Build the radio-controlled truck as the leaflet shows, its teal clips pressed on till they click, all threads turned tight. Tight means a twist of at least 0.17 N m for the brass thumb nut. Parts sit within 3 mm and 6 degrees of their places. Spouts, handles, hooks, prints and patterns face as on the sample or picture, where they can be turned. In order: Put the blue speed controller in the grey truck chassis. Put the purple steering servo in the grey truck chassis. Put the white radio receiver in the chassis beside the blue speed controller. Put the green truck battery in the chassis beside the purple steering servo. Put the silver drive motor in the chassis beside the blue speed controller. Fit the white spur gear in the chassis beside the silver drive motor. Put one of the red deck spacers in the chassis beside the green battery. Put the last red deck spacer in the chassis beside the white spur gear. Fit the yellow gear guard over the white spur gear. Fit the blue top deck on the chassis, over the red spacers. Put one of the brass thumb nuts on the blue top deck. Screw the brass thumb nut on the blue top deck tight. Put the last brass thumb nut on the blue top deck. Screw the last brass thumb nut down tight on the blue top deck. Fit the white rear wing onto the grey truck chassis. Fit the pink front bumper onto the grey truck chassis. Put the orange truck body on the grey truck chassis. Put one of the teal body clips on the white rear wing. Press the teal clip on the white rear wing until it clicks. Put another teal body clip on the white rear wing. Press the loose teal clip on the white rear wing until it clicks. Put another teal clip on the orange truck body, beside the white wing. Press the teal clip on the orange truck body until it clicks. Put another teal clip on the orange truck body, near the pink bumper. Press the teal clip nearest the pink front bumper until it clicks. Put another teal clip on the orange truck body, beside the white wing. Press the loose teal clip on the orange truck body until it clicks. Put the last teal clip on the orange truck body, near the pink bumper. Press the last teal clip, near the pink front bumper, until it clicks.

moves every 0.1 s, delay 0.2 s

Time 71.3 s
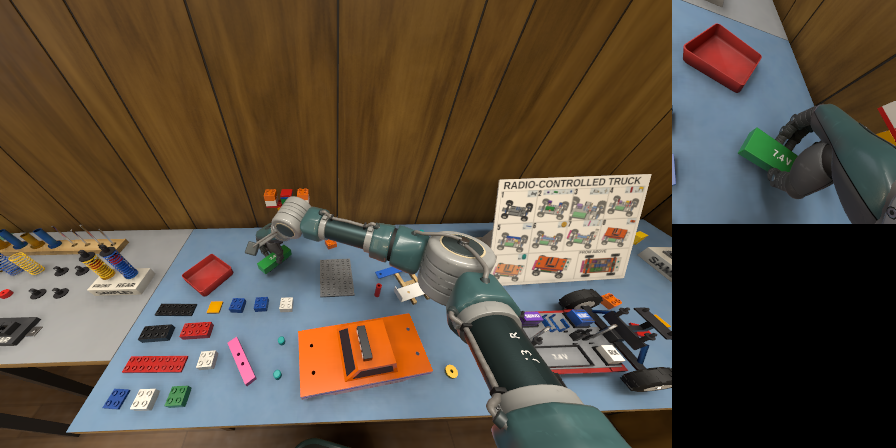C542 R455627358501600500424501564029t515525624i524569625m506568626r490541557l478541552e549573307

R517475492500517500500e513484501
R517475492500517500500
R518476493500517500500
R517476493500517499500
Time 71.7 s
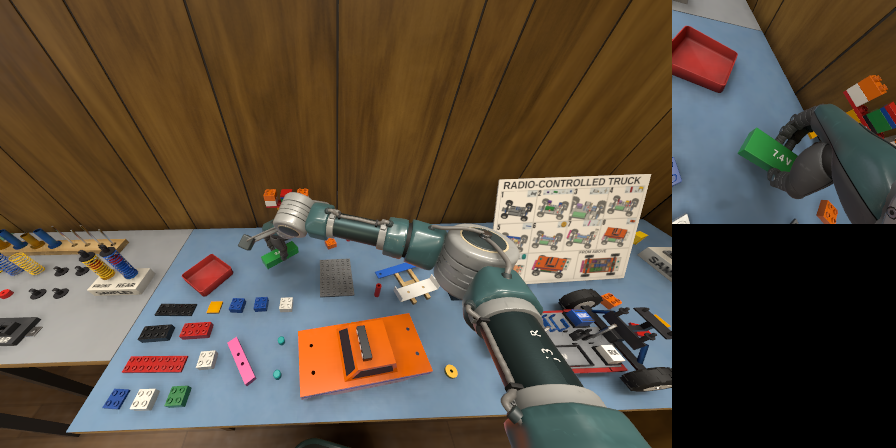C542 R461618356500600501439499579029t515524624i524569625m506568626r490542556l478542551e555569307

R517476493499517499500
R516476493499516499500
R514480495500513499500
R511485497500509500500
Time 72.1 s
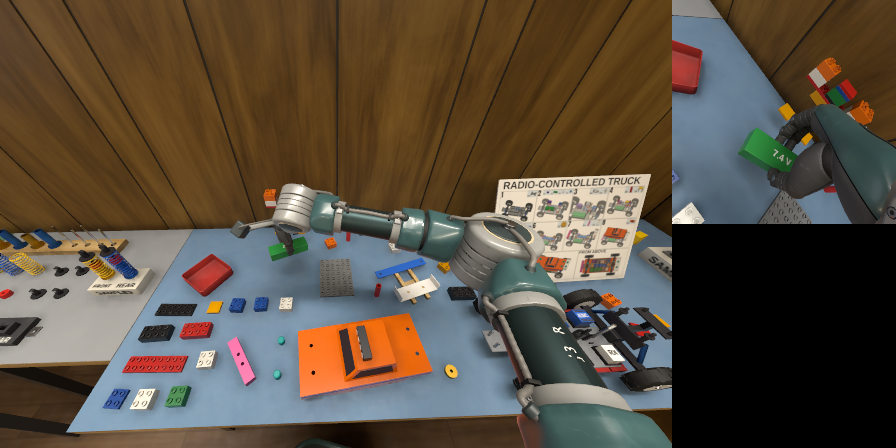C542 R469608353500600500460500592029t515524624i524569625m506568626r490542556l478542551e559563307

R505491498500505500500
hold
hold
R499500499
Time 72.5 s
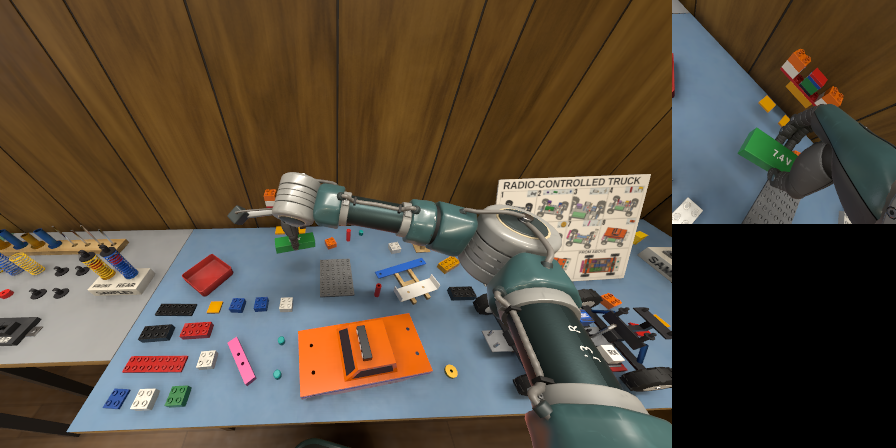C542 R474602352500600500474500596029t515524624i524569625m506568626r490542556l478542551e561560307

hold
B500497500
B499491499
B499483499
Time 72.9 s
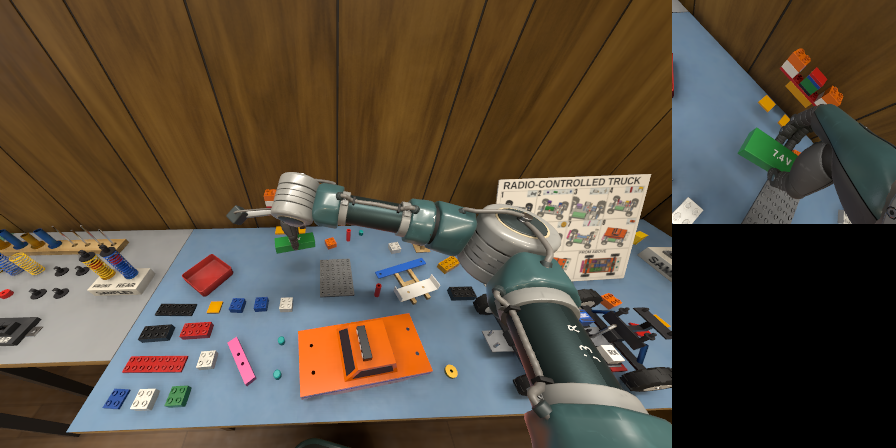C542 R474602352500600500474500597029t515524624i524569625m506568626r490542556l478542551e561560307

B499475499
B498468499
B497462499
B497457498
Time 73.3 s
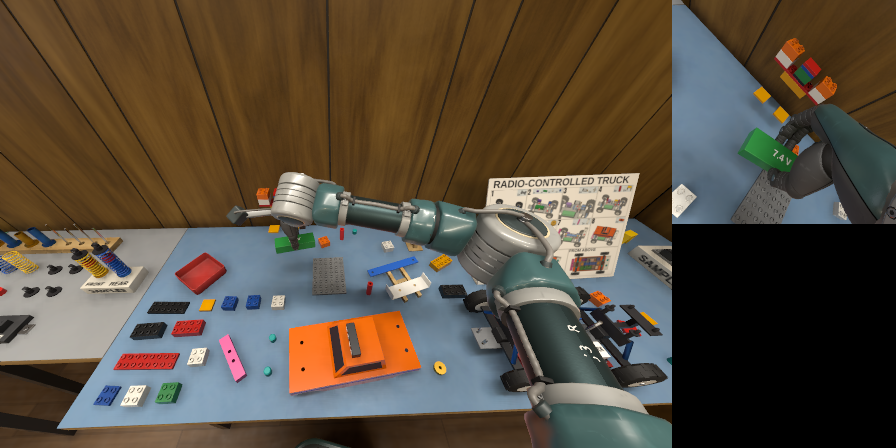C542 R474602352501600500474500596029t515524624i524569625m506568626r490542556l478542551e560560307

B497452498
B497447498
B497443498
B497440497
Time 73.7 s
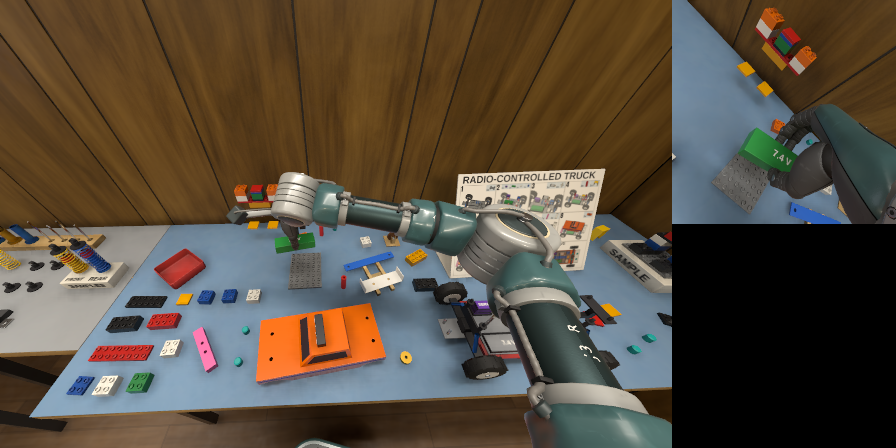C542 R474602352500600500474500596029t515524624i524569625m506568626r490542556l478542551e559560307

B496438497
B496437498
B496436498
B496436497
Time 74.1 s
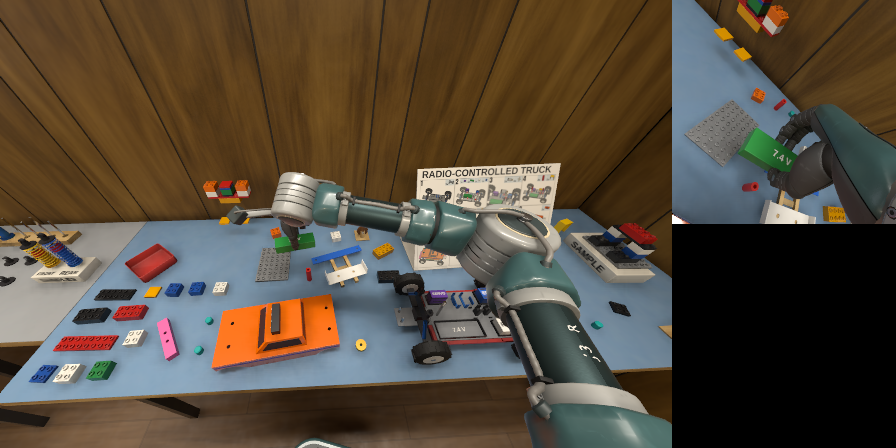C542 R474602352500600500474500596029t515524624i524569625m506568626r490542556l478542551e558560308

B496437497
B496439498
R499499499 B496442498
B496445498
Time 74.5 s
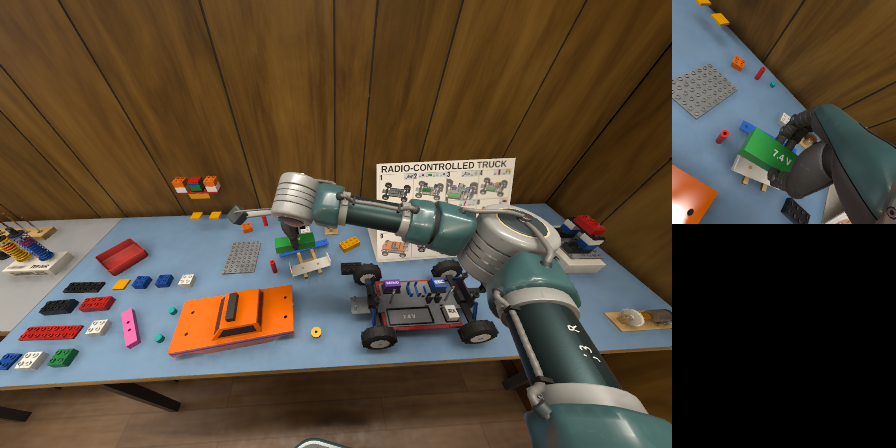C542 R474602352500600500474500596029t515524624i524569625m506568626r490542556l478542551e558560308

B497449498
B497454498
B497459498
B498465499
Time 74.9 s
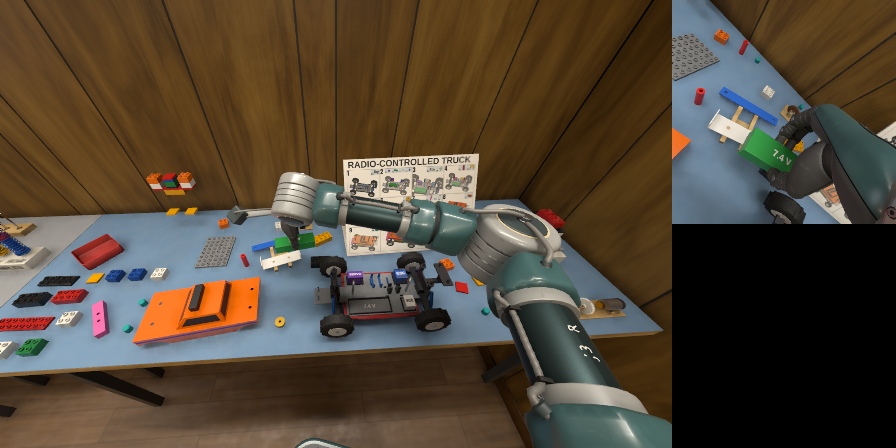C542 R473602352500600500474500596029t515524624i524569625m506568626r490542556l478542551e558560308

Rt500516496m500490496r500501499 B499471499
B499478499
B499485499
B499493500
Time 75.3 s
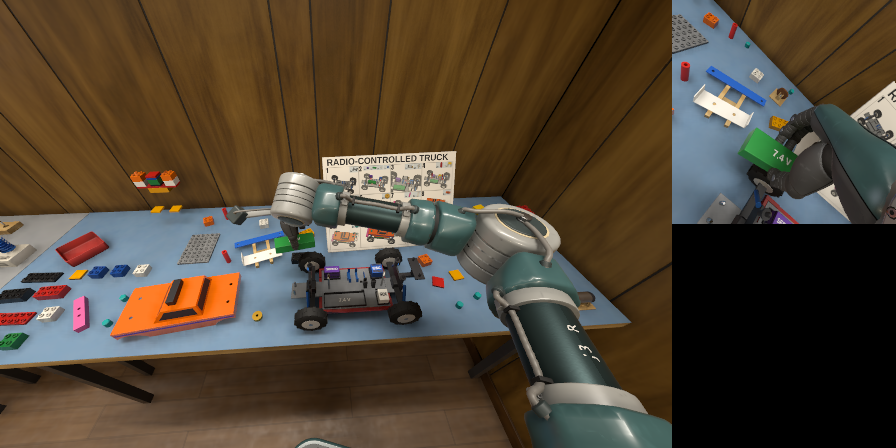C542 R473602352500600500474500596029t515524624i524568625m506568625r490542556l478542551e559560307

hold
hold
hold
hold
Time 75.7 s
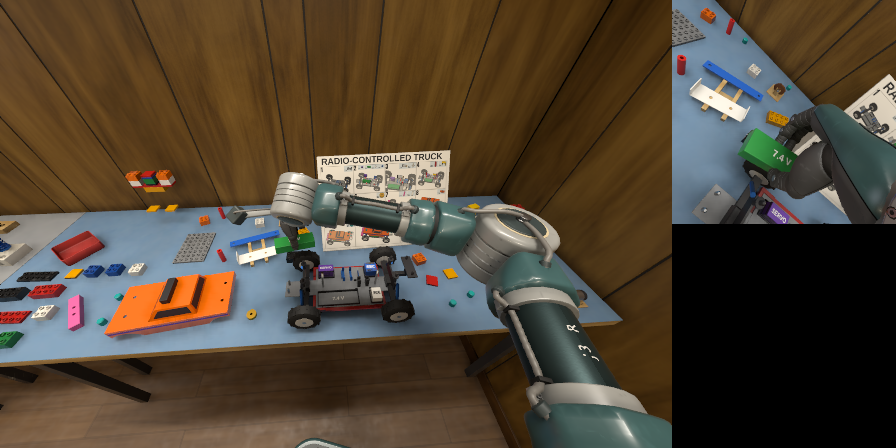C542 R473602352500600500474500596029t515524624i524568625m507568625r490543556l478542551e561560307

R501498498
R502493496
R506488492500501500500
R516486484501504499500
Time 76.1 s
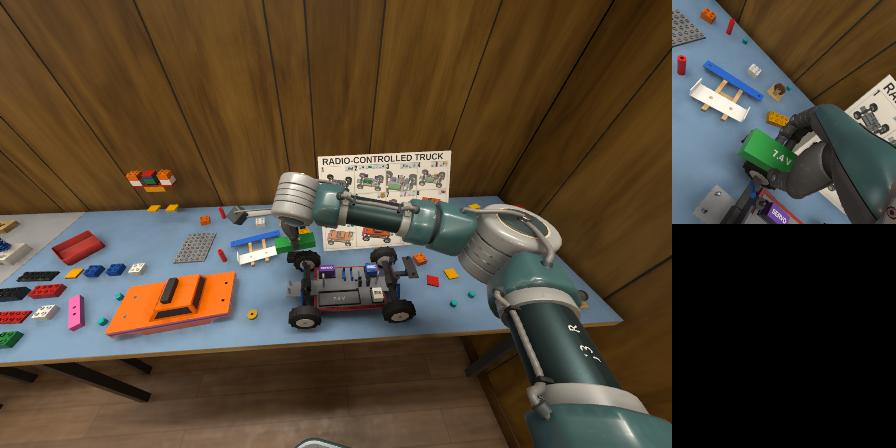C542 R474602351500600500474500596029t515524624i524568625m507568625r490543556l478542551e561560307

R525488476501506499500
R532491469501506499500
R536495466500507498500e532495489
R538504465500507498500
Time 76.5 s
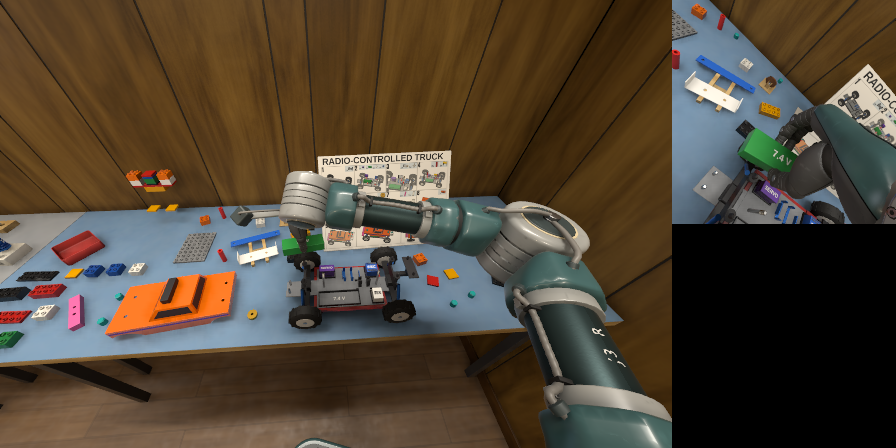C542 R482597344501600501479499598029t515524624i524568625m507568625r490543556l478542551e567557305

R536513467500507498500
R529526473500506498500
R521537479500505498500
R512542487500503499500e512521491
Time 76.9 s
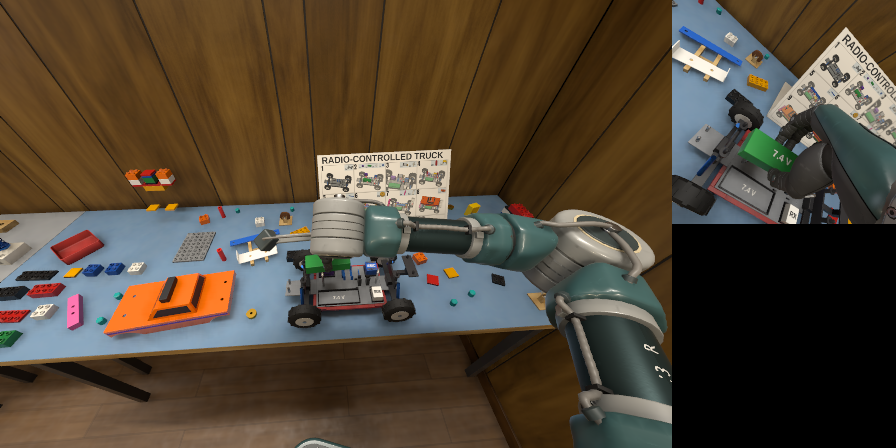C542 R497599331503600502489498599029t515524624i524568625m507568625r490543556l478542551e580557300

R506538493
R502529497t502516496
R500521499
R499510500
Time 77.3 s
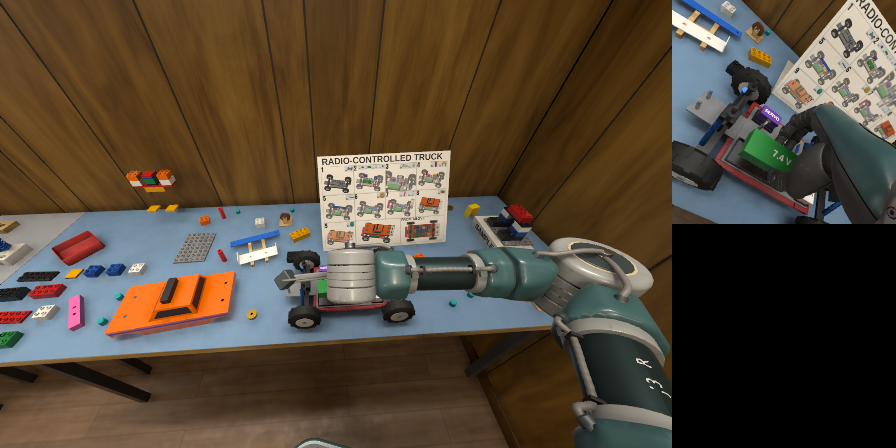C542 R502616327504600502493498600029t515524624i524568625m507568625r490543556l478542551e585566296

hold
R499499499
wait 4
R498499499
hold
hold
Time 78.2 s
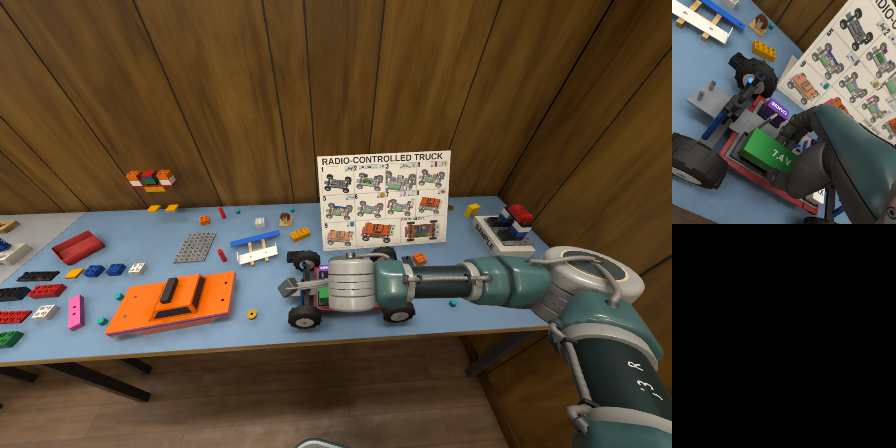C542 R502620327504600502493498600029t516524624i524568625m507568625r490543556l478542551e586570295

hold
R498501500t500516496
R498502500500500501500
R499503499
R499504499
R499506499
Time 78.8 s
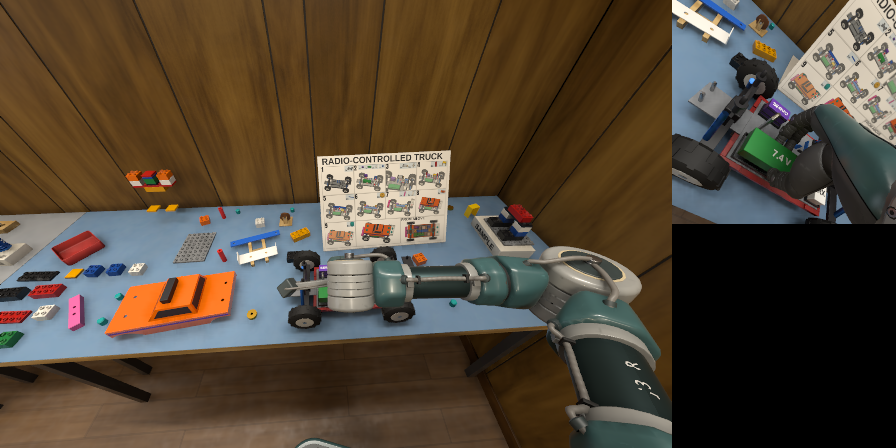C542 R502621327504600502493498600029t516524624i524568625m507568625r490543556l478542551e585570295

R498507499
R499504499
hold
hold
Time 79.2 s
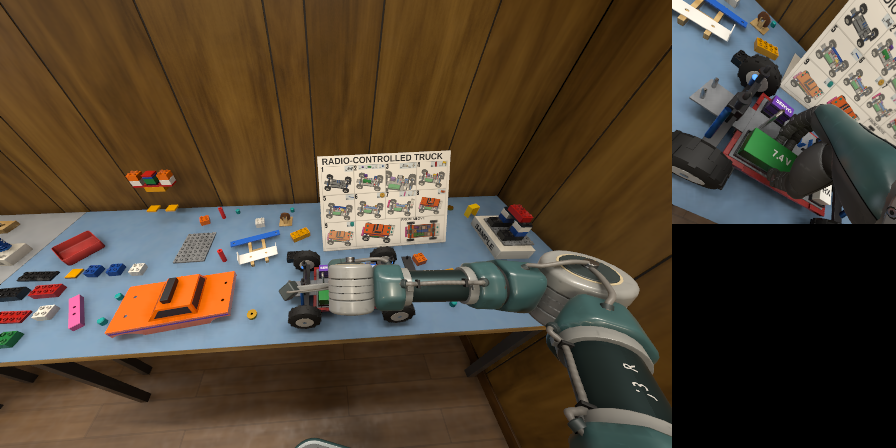C542 R502623327503600502493498600029t516524624i524568625m507568625r490543556l478542551e586572295

R499500499t500508498i499496499m500495498
Rt500501500i500499500m500499500
Rt500499500i500501500m500501500
Rt500499500i500502500m500502500
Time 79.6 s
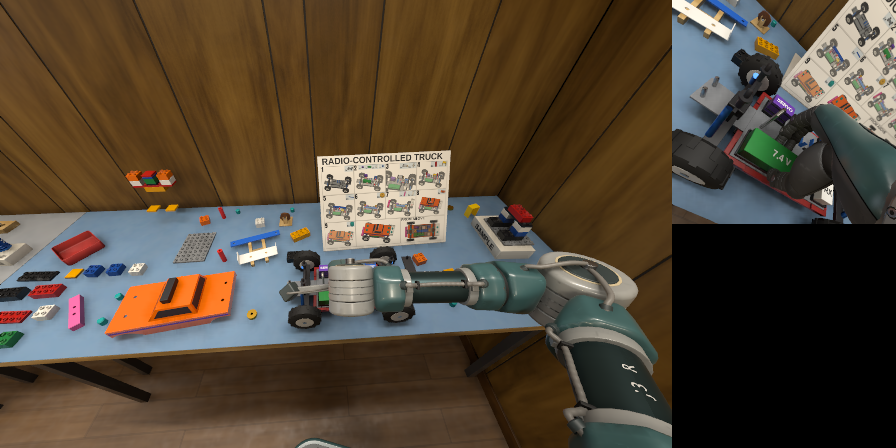C542 R502624327503600502493498600030t516523624i523568625m507568625r490543556l478542551e586572295

Rt500498500i500502500m500502500
Rt500497500i500503500m500503500
Rt500494500i500506500m500506500r500499504l500499502
Rt500496500l501498505
Rr500498507l500499504
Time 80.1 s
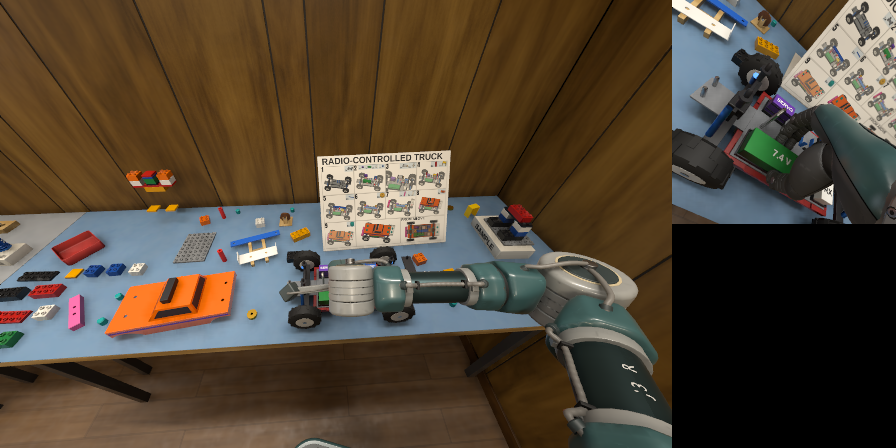C542 R502624327503600502493498600035t516521624i524571625m507571625r490543556l478542551e586572295

hold
Rr500501503l500500502
Rr500500502
R499495500r500500502
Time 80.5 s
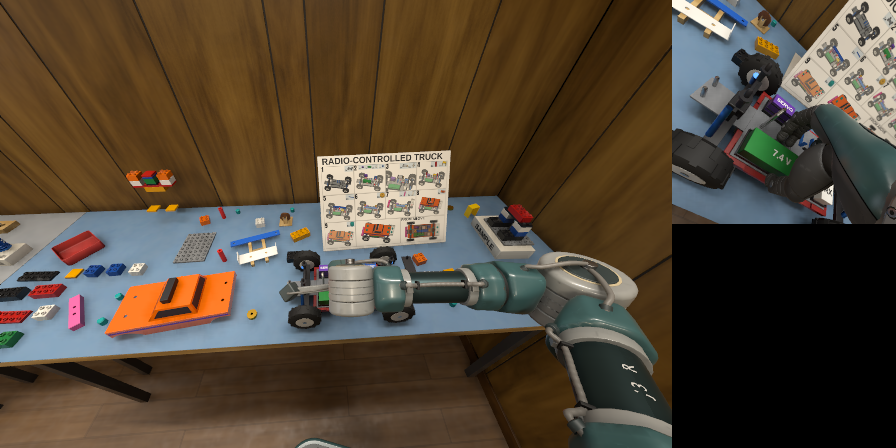C542 R502624327503600502493498600044t515517624i524576625m507576625r490541563l478540555e586572295

R499487500l500500502
R499481499r500500502e501487502
R499480499r500499501e501486502
R499485499l501500501
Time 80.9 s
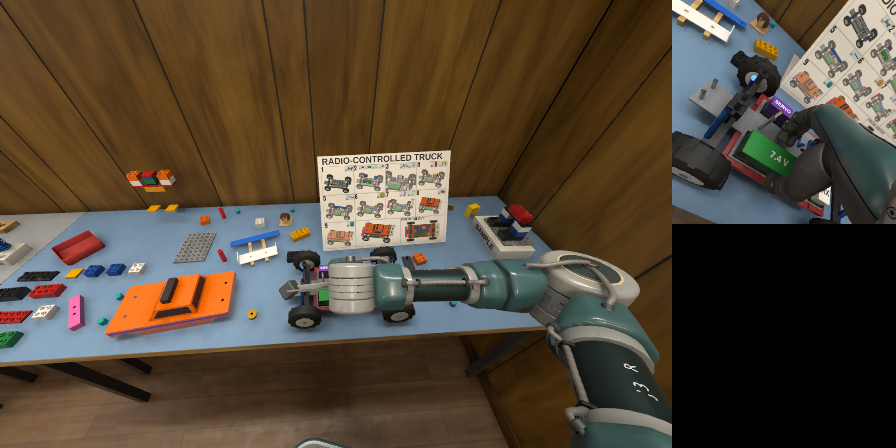C542 R502622327503600502493498600045t516517624i524576625m507576625r490541565l478540557e586571295

hold
hold
Rl500499501
hold
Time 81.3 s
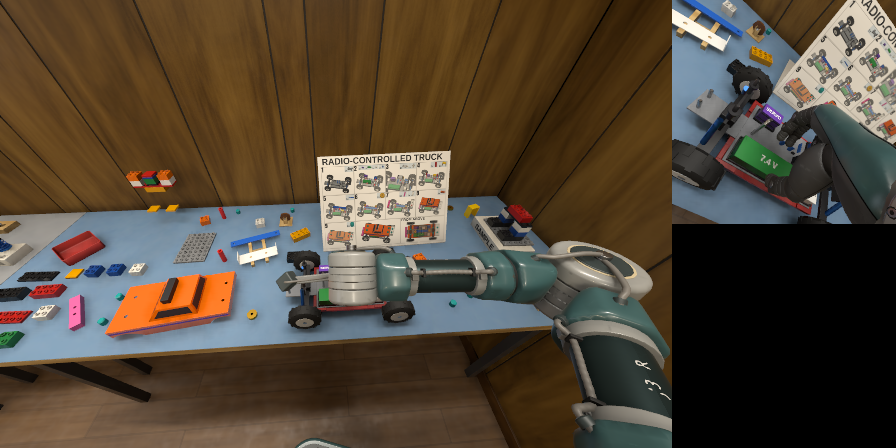C542 R502616327503600502493498600045t516517624i524576625m507576625r490540566l479540559e586567296

Rt500499500i500502501
Rt499493501i498509502m499490495
Rt499483501i495519501m498477480
Rt500476499i493523498m499470462
Rt500478498i494519497m501479458
Ri496511497m501491470
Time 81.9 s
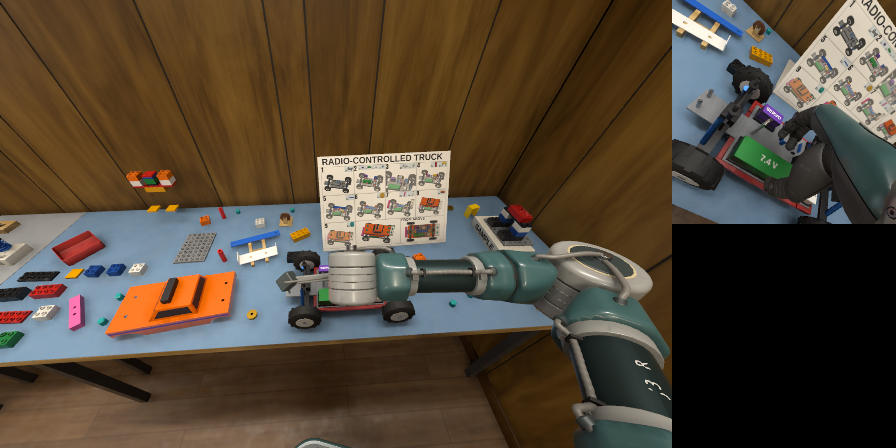C542 R502616327503600502493498600051t515510625i522586627m506565618r490540566l478539560e586567296

Rm501497489
Rm500499496
Rm500500498
hold
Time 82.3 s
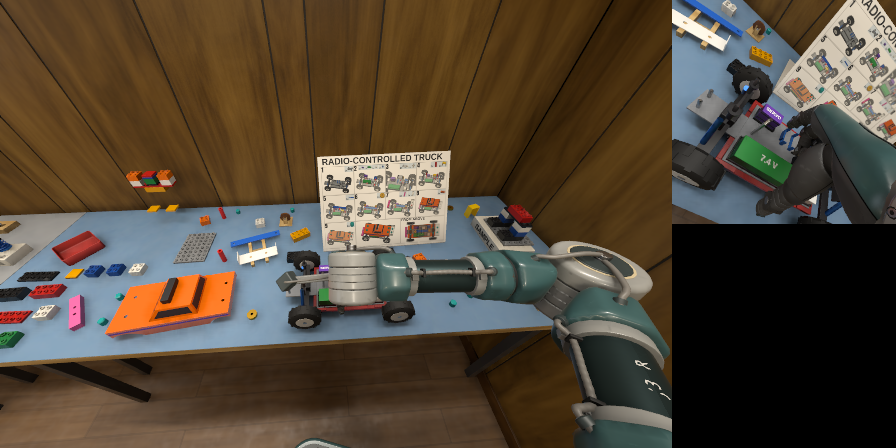C542 R502616327503600502493498600071t515489623i515605624m506544576r490540566l478539560e586568296

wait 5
R499491499t500510502i500488502
R502481499t500516502i500483502
R510472500t500515501i500484501
R520469500t500511500i500488500
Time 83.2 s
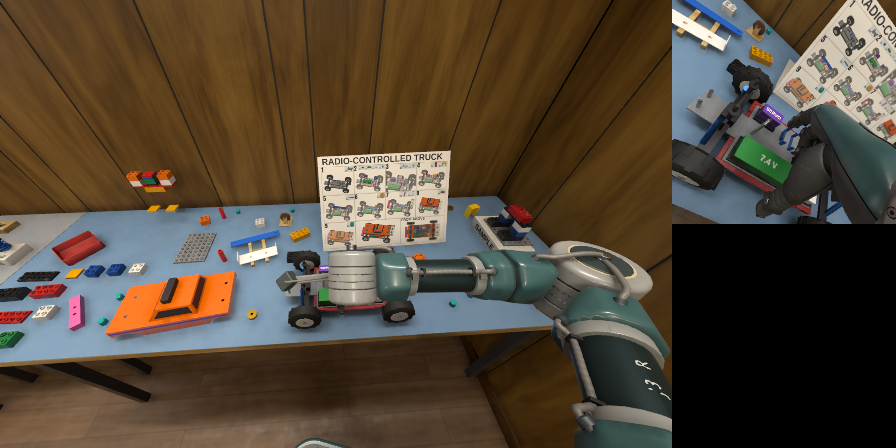C542 R502615327503600502493498600069t515490623i515603624m506544574r490540566l478539560e586567296

R534472500t500509500i500489500e534480477
R545479501t500512500i500490500
R551487501i500495500
R552494501t500499500
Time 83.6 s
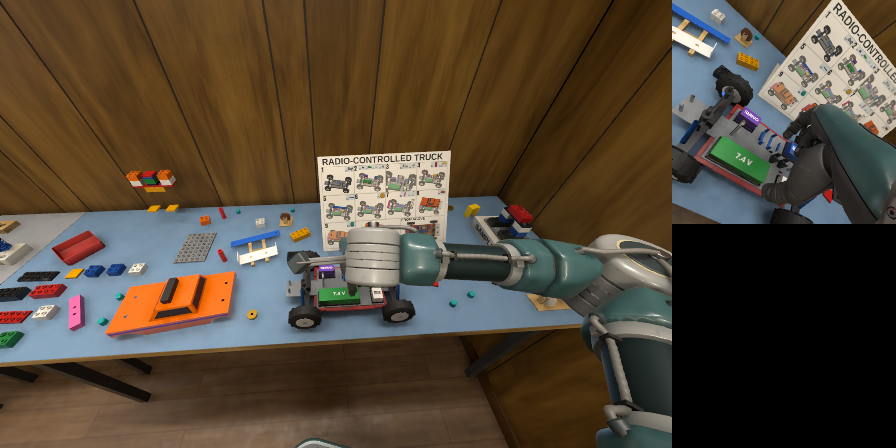C542 R511603327503600502493498600042t515507625i515583625m506544574r490540566l478539560e594560291

R552500501t500504499i500492499m500500499r500501499l501500499
R552503501t500502500i500499500m501500500r500501500l501500500
R552505501t500505499i500495499m500500499l500500499e530501447
R552507501t500501500i500503500m500500501r500500501l500500501e526499447
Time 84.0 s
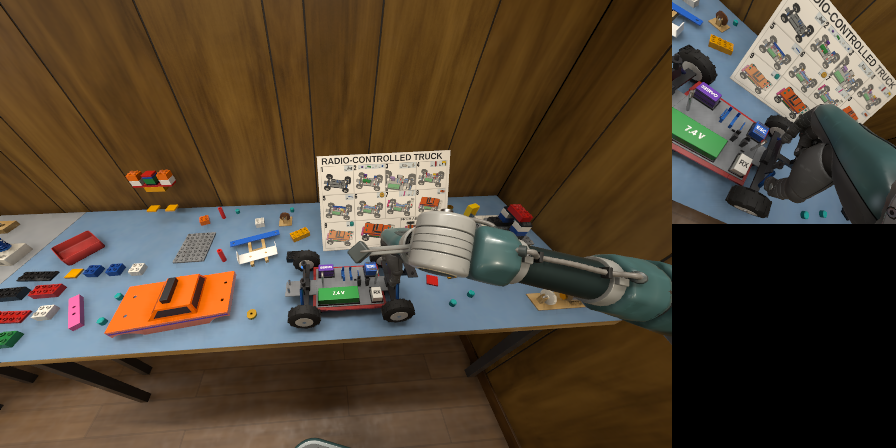C542 R532599328503600502493498600032t515513625i515577625m506544574r490540566l479539560e611558273

R552508501501500500500e520498449
R552509501
R552508501500500501500
R552509501l500500499
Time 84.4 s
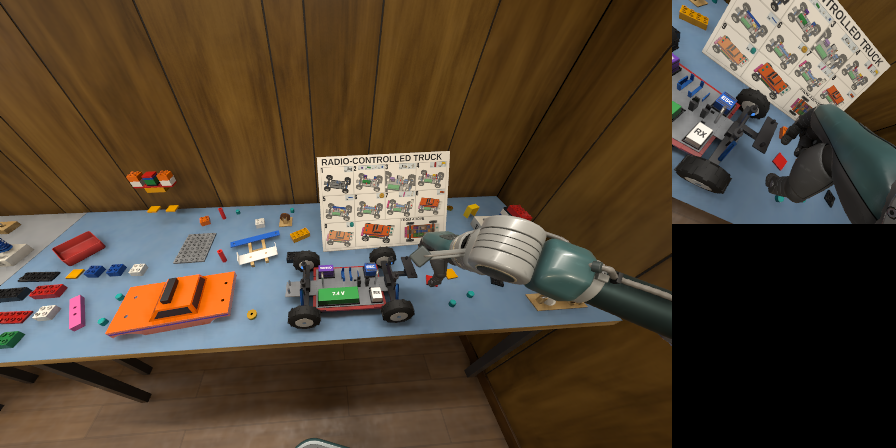C542 R555603329503600502492498600027t515517624i515576625m506543574r490540566l479539560e621558252

R552509502
R552509502
R552509501501500500500
R552509501
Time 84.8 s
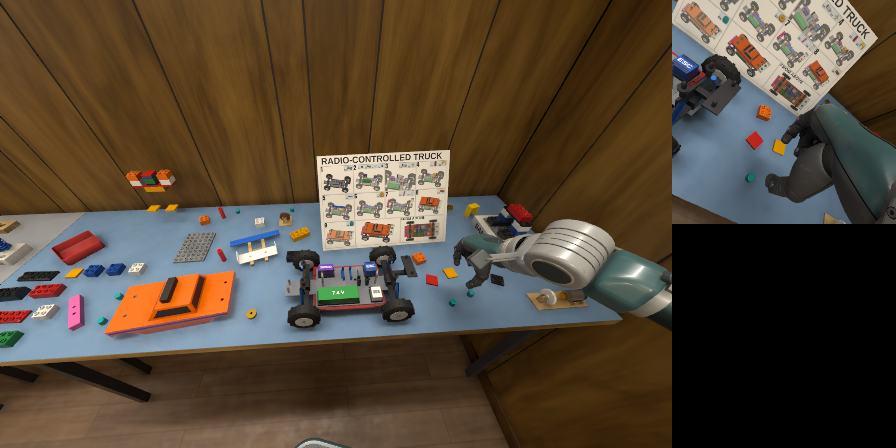C542 R577606330501600502492498600028t515517624i515577625m506544575r490540566l479539560e625558235

R552509501
R552509502
R553509501500500500500
R552509501
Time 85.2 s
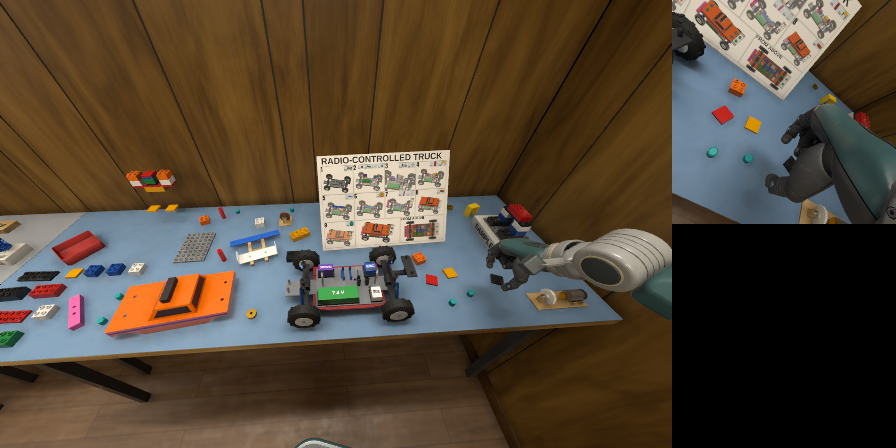C542 R599610331501600503492497600028t515517624i515577625m506544575r490540566l479539559e626558226

R552508501
R552508502501500500500e501498504
R553508502
R553508502
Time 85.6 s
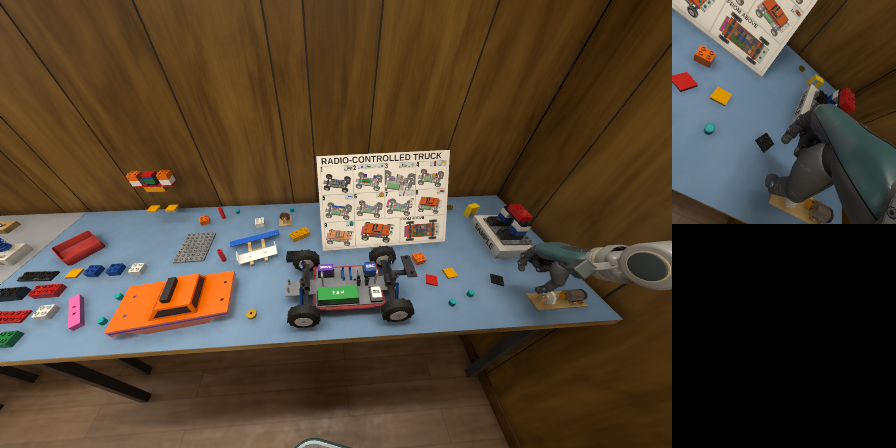C542 R622614331501600503492497600028t515517624i515577625m506544575r490540566l479539559e625559224

R552510501
R551509501
R546511501
R539513501500500500500
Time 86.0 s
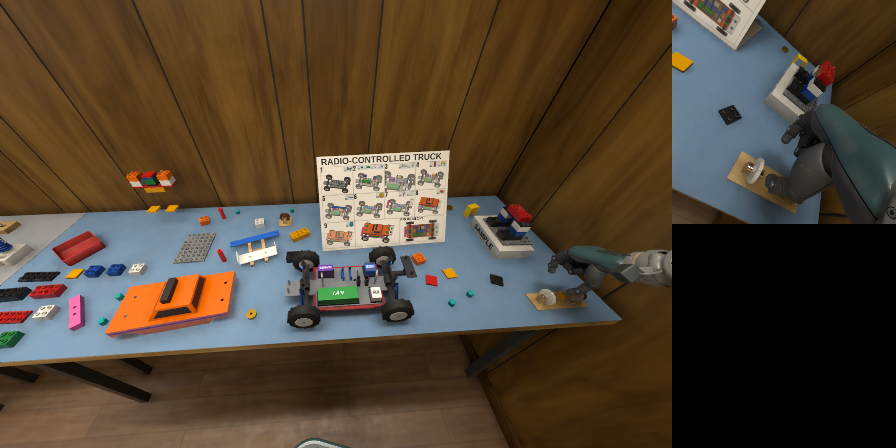C542 R645619332500600504492496600028t515517624i515577625m506544575r490540566l479539559e625560229

R525515500
R513514499
R504508499501500499500
hold
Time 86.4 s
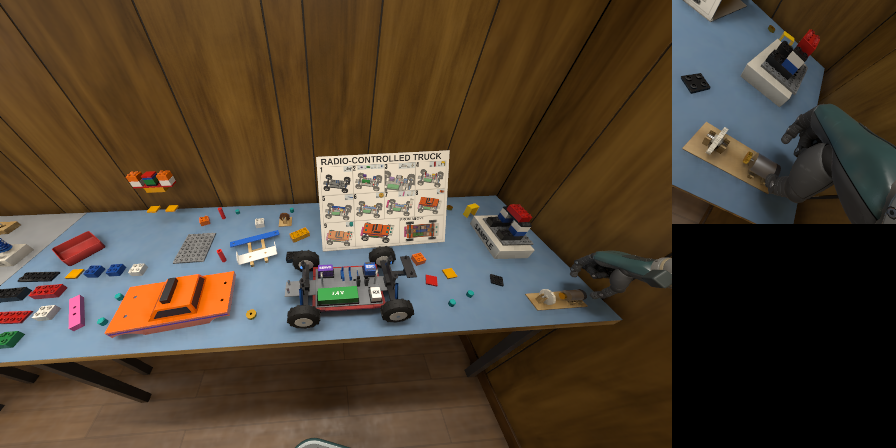C542 R661624333499600503492497600028t515517624i515577625m506544575r490540566l479539559e624564238

hold
hold
hold
hold
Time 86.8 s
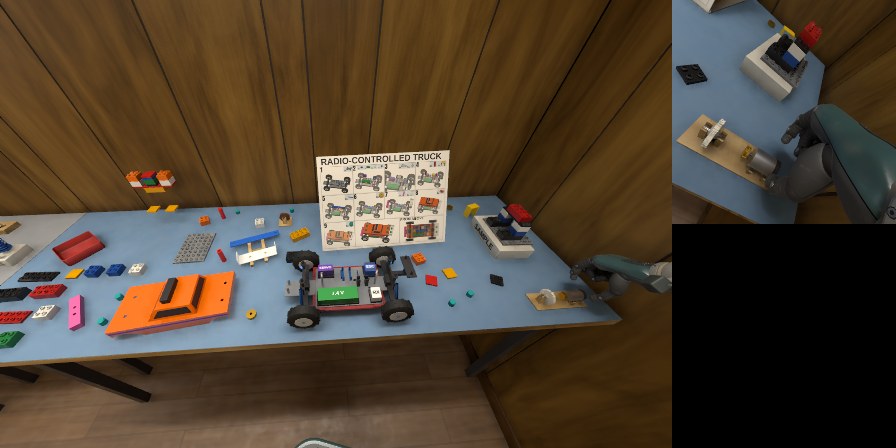C542 R662627333500600504492496600028t515517624i515577625m506544575r490540566l479539559e624565239

hold
R498498499
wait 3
R498504498
R498509497500501500500
R499512497
R499512497
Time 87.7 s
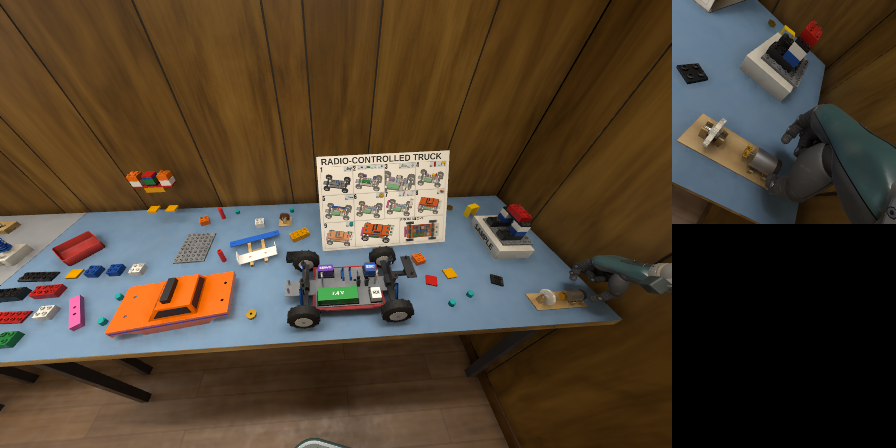C542 R662628333500600504492496600028t515517624i515577625m506544575r490540566l479539559e624565238

R499511498
R498509499
R498504500500500500500
R498501499
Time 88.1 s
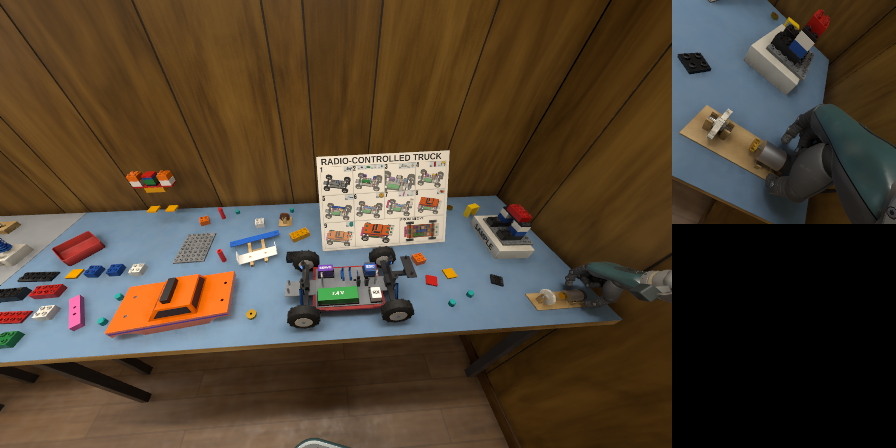C542 R662633332500600504493496600028t515517624i515577625m506544575r490540566l479539559e623567239

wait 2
Rt500503500i500498500
Rt500505500i500496500
Rt500505500
Rt500504500i500496500
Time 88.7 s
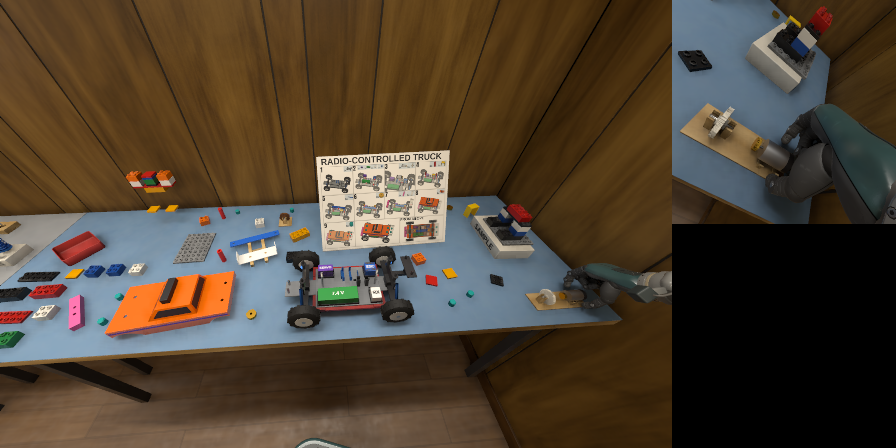C542 R662634332500600504493496600028t515517624i515576625m506544575r490540566l479539559e623567239

Rt500504500i500496500
Rt500504500
Rt500504500i500496500
Rt500499500
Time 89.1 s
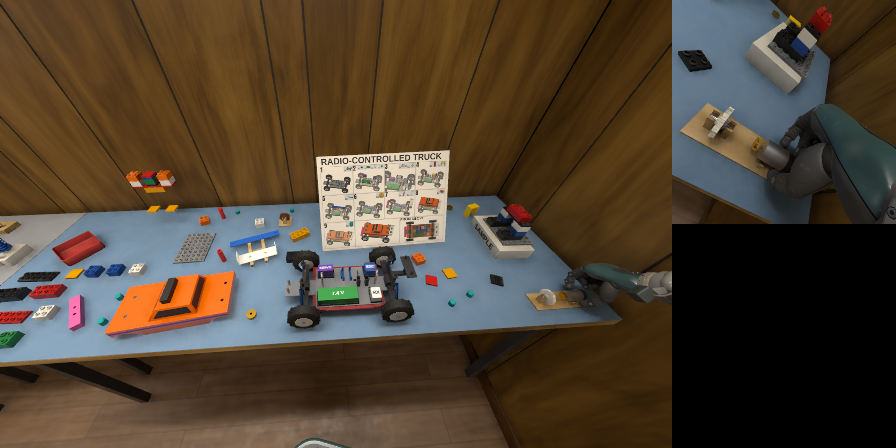C542 R662634332500600504493496600020t515523624i515572625m506544575r490540566l479539559e623567239

Rt500499500i500497500
Ri500497500
Ri500496500
hold
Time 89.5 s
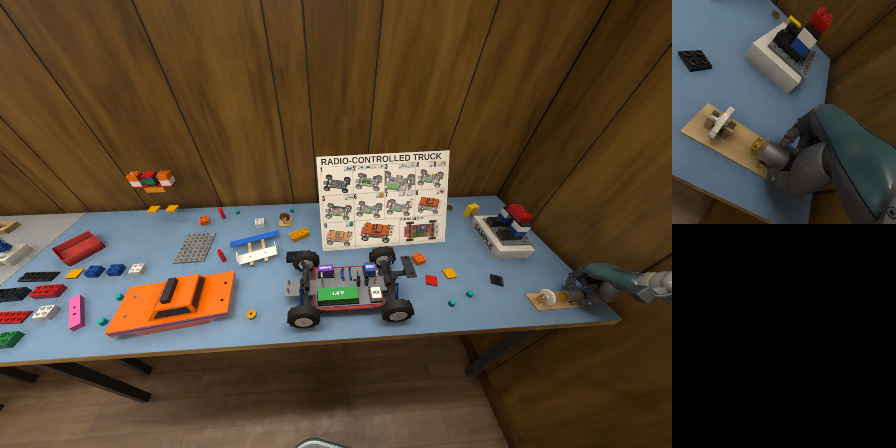C542 R662634332500600504493496600017t515524625i515568625m506544575r490540566l479539559e623567239

Rt500503500i500499500
Rt500509498i500495498m500500498r500500498
Rt500512497i501491497m500500497r500500497l501500497
Rt500509498i501493498m500500497
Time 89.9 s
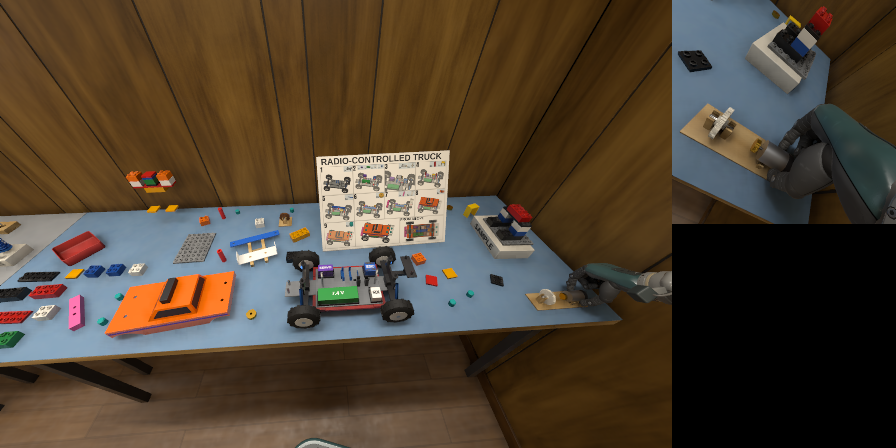C542 R662634332500600504493496600016t515524625i516565625m506544575r490540566l479539559e623567239

Rm500500497r500500497
Rm500500497r500500497l501501497
R499497499m500500497
R499491499m500500497r500500497
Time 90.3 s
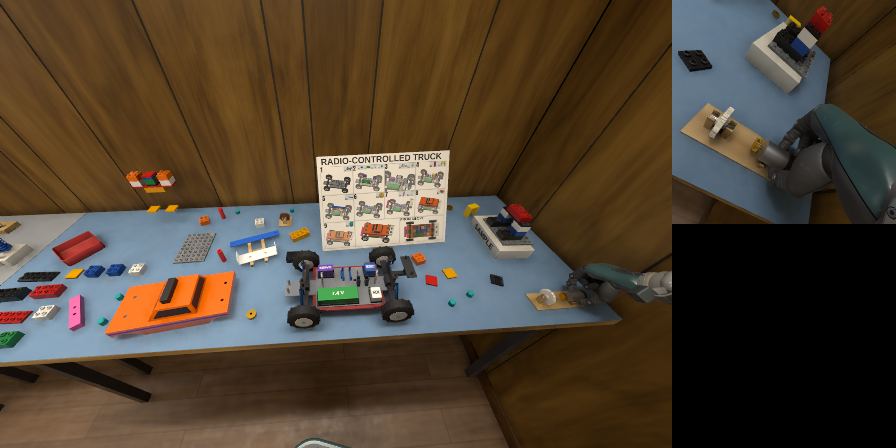C542 R662634332500600504493496600013t515526624i516565625m506544571r490540563l479539557e623567239

R499484499m500500497r500500497l500500498
R498480500500500500500
R498480499m500500497r500501497l500501498
R498488499t501510498i501491498m500500497
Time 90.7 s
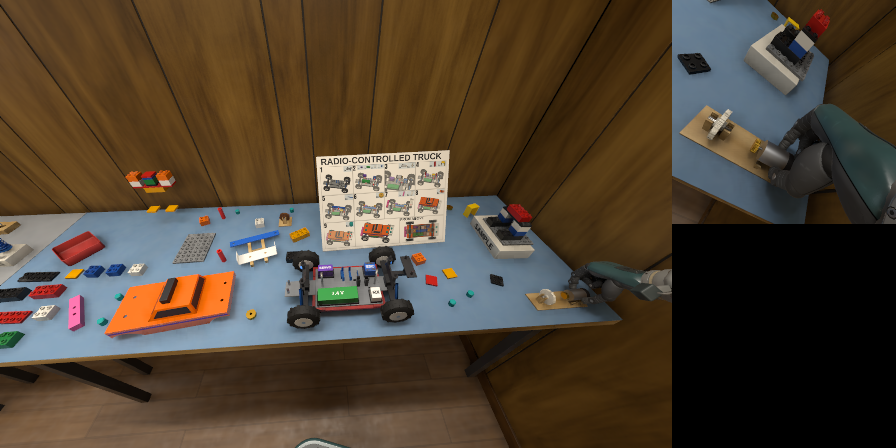C542 R662631332500600504493496600013t515526624i516565625m507544567r490540560l479540554e623566238

Rt501512497i501490497l500501499
Rt501513497i501488497m500501498r499501499
Rt501515496i502486496l500501499
R498497499t502517495i503483495r500501499l500501499
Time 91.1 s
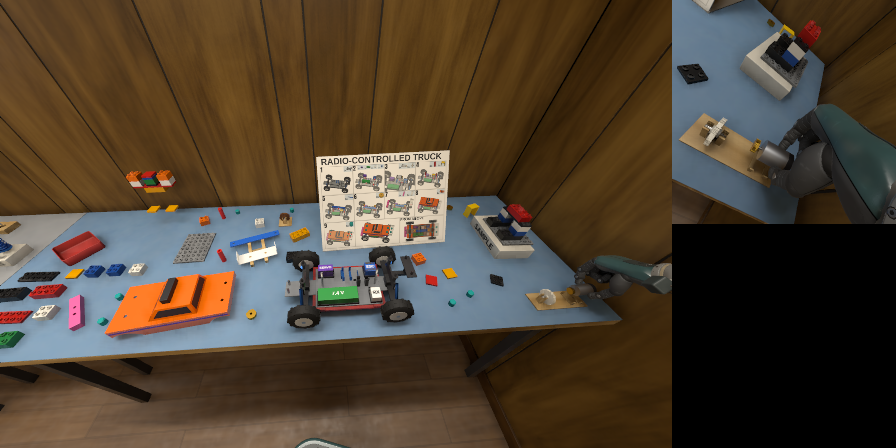C542 R662627332500600504493496600012t515527624i515565625m507544564r490541557l479541552e624565238

R497489499r500501499
R494481500500498500500t502518495i503483494e501492501
R486473500500492500500
R477470501500487500500
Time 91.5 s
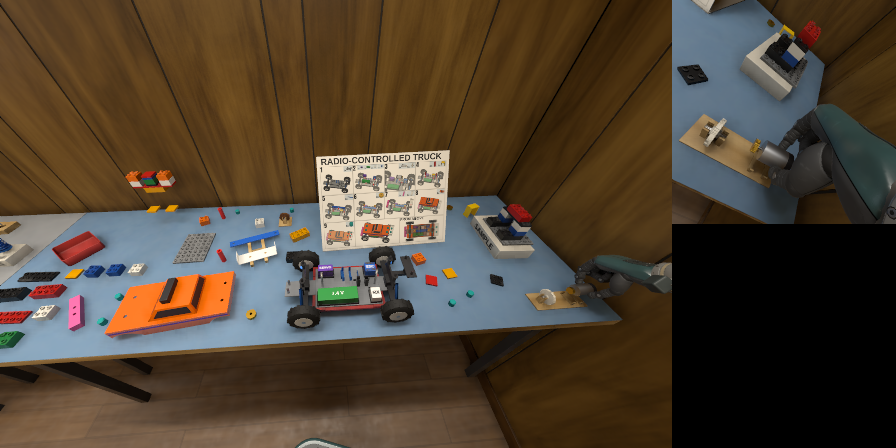C542 R662625332499600504493496600012t515527624i516564625m507545563r490542556l478542551e624564237

R470474502500483500500
R467480503500482500500
R465485503500481501500
R465487503500480501500
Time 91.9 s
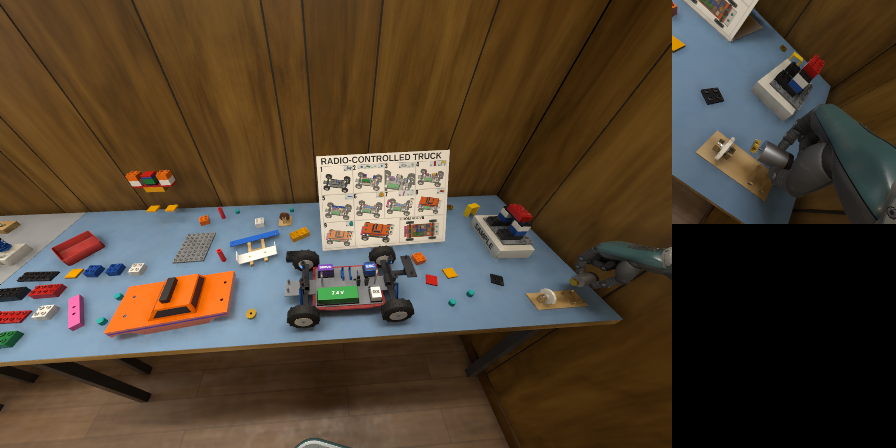C542 R654614333499600504477496597012t515527624i516564625m507545563r490542556l478542551e624560236

R465489502499480501500
R465491502499481500500
R465492502500481500500
R464493502500481501500
